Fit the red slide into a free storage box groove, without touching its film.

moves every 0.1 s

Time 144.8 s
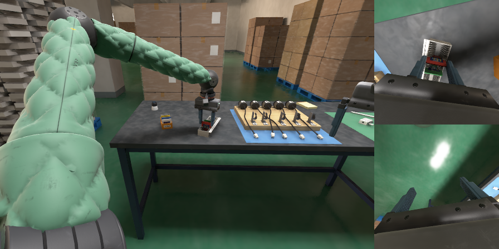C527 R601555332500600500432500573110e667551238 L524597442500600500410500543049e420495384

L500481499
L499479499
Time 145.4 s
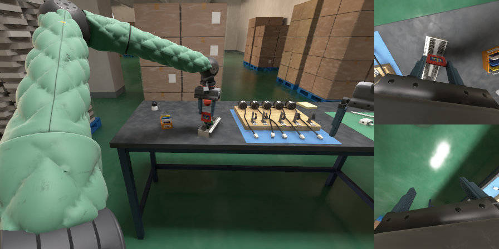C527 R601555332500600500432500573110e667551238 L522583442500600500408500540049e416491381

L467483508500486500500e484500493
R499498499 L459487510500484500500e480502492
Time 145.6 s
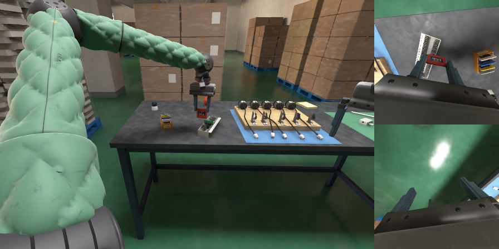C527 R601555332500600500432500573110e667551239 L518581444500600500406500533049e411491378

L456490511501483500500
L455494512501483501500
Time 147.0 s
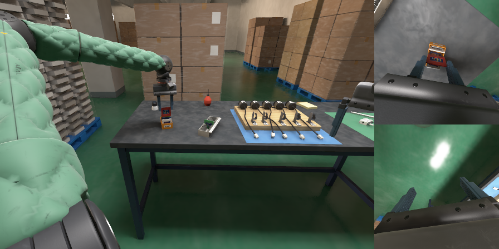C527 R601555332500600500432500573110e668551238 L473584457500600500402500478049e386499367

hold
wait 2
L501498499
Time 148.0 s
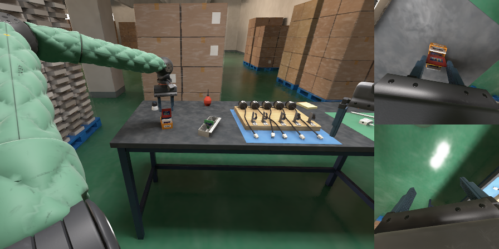C527 R601555332500600500432500573110e668551238 L473586457500600500402500478049e387500368

L500510499
L500507499500500501500
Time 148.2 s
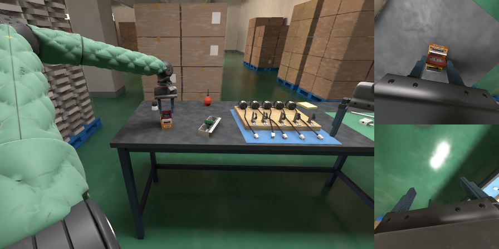C527 R601555332500600500432500573110e668551238 L473589457500600500402500478049e387501369

L500503499
L500501498500500500500
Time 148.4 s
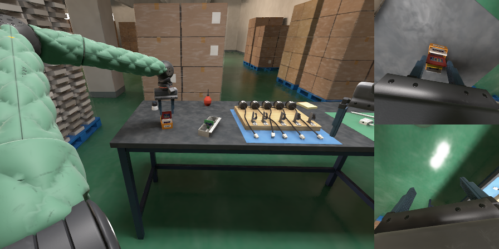C527 R601555332500600500432500573110e668551238 L473590457499600500402499478049e387501369

hold
hold
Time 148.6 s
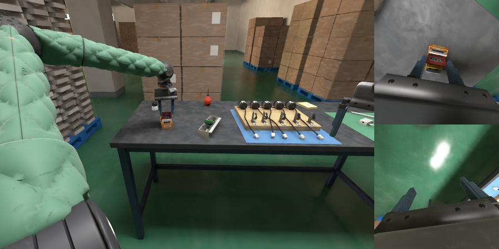C527 R601555332500600500432500573110e668551238 L473590457499600500402499478049e387502369

hold
hold
L499500498
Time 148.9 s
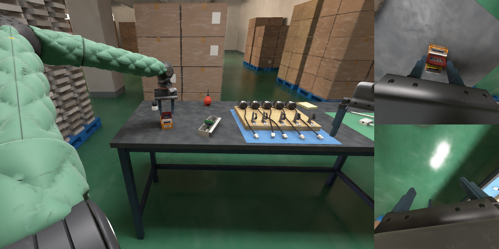C527 R601555332500600500432500573110e668551238 L473590457499600500402499478049e387502369

L498502498
L498503498
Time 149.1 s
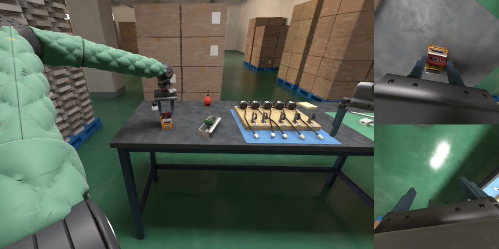C527 R601555332500600500432500573110e668551238 L473591457499600500402499478049e387502369

L499502498
L499502498
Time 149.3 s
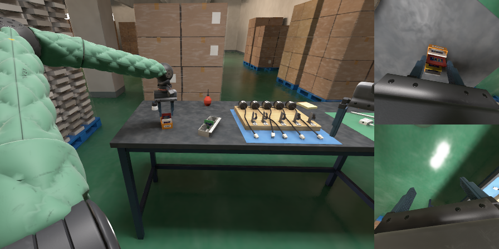C527 R601555332500600500432500573110e668551238 L473592457499600500402499478049e387502370

L500503498
L500505498e506504507
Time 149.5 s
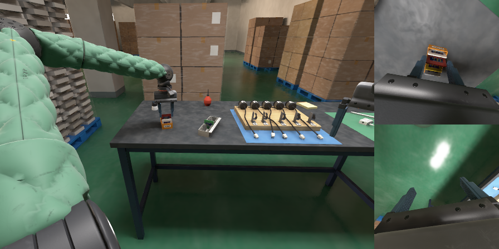C527 R601555332500600500432500573110e668551238 L473594457499600500402499478049e386503370

L500508499e507505508
L499510499e506508509
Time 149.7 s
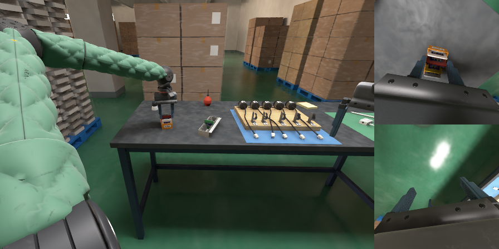C527 R601555332500600500432500573110e668551238 L473595457499600500402499478049e387503370

L499510498e505509509
L500508498e505508508
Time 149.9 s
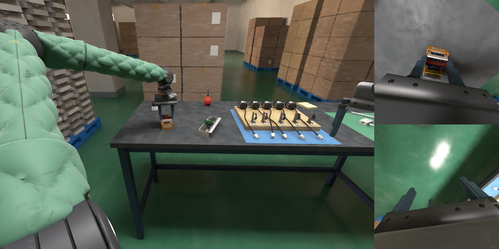C527 R601555332500600500432500573110e668551238 L473597457499600500402499478049e387504371

R500499499 L500510498e505509508
Le503509507
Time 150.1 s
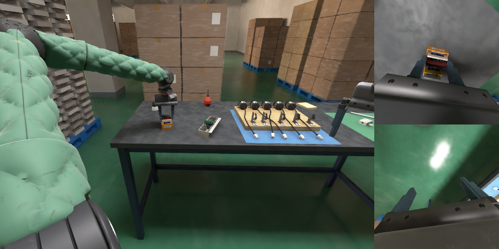C526 R601555332500600500432500573110e668552239 L473597458498600500402498478049e388504372

L499510499
L499510499500499498500
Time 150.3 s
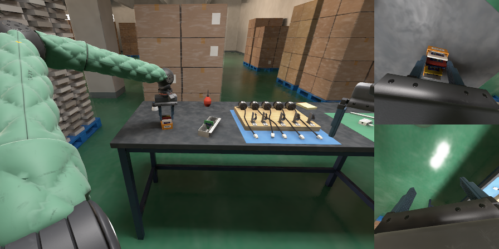C526 R601555332500600500432500573110e668552240 L473597458498600500402498478049e388504372

hold
hold
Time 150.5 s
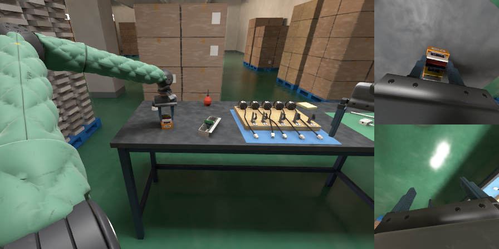C526 R601555332500600500432500573110e668552239 L473599458500600499403500478050e387505372

L500503497
hold
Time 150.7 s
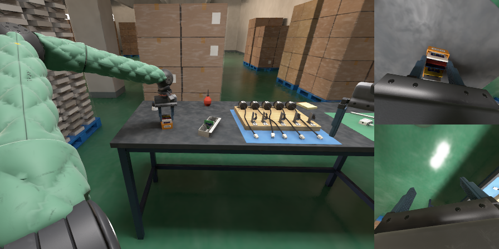C526 R601555332500600500432500573110e668551239 L473599457500600500403500478050e387505372

L500501498
L500500498500500500514
hold
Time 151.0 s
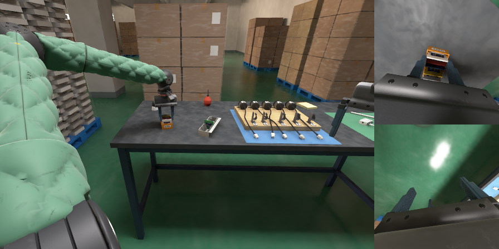C527 R601555332500600500432500573110e668551239 L473599457500600500403500478050e387505371

hold
hold
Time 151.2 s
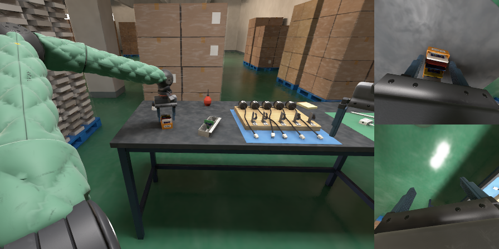C527 R601555332500600500432500573110e668551238 L473599457500600500403500478064e387505371

L499495498500500500500
L499490498
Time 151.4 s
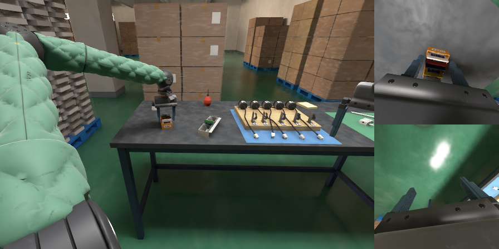C527 R601555332500600500432500573110e668551238 L473599457500600500403500478064e387505371

L500485498
L500476498
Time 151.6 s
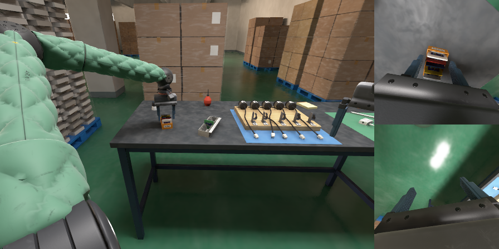C527 R601555332500600500432500573110e668551238 L473596457500600500403500478064e386504370

L499469498500500500516e506491499
L499462495e505487496
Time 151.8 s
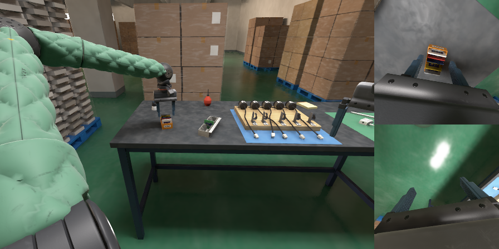C527 R601555332500600500432500573110e668551238 L473590457500600500403500477064e386501369

L499459490e503486494
L499461487e501487493
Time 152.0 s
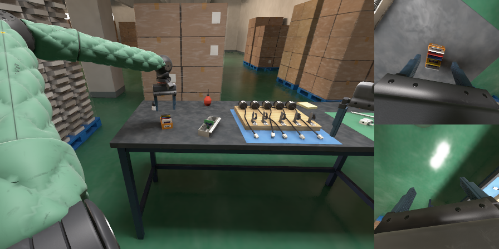C527 R601555332500600500432500573110e668551238 L472582455500600500403500478080e386498366

L499468486e501490494
L499476487
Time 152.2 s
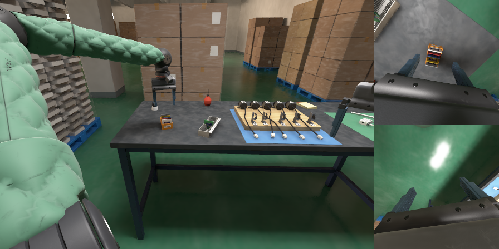C527 R601555332500600500432500573110e668551238 L472575453500600500403500478080e385495363

L499484489
hold
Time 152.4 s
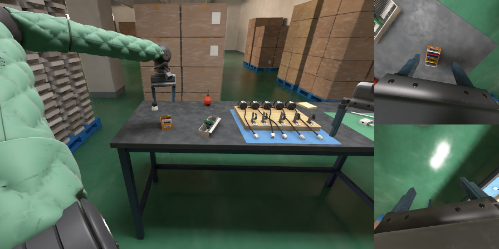C527 R601555332500600500432500573110e668551239 L472572451500600500403500478080e384493361

L500496497
hold
